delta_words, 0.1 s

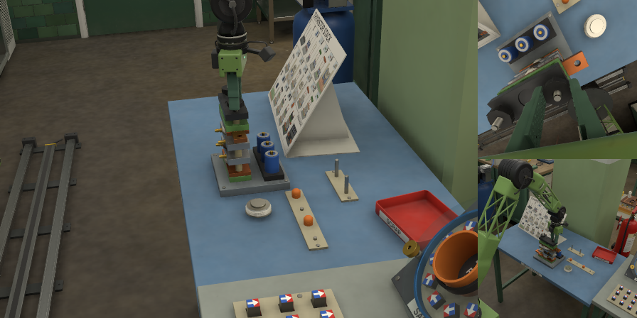R -36 587 1381, 0 100 0, -11 0 -99, 34. Base. Camera 793, -2 46 89, 100 5 0

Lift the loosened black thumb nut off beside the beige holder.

R left 1 near 1 ccw 20 close 34 B500500500
